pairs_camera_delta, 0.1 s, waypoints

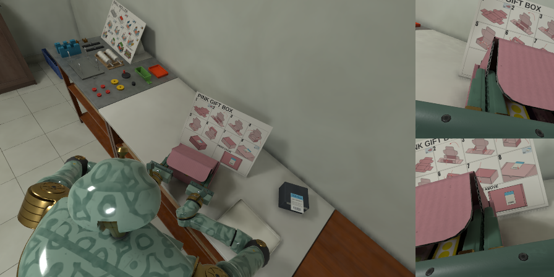R 6 172 1001, 42 -63 65, 88 45 -14, 2. L -171 85 1027, 41 -65 64, 90 40 -17, 2. Base. Camera 981, 17 -62 -76

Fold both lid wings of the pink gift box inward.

R: position x=-2 y=+0 z=+2 rotation rx=-1.1 ry=-0.4 rz=-1.0 grip=-2 | L: position x=+3 y=+1 z=-1 rotation rx=-0.6 ry=+0.5 rz=+1.3 grip=+22 | base forward=+0 left=+0 turn_left=+0.0
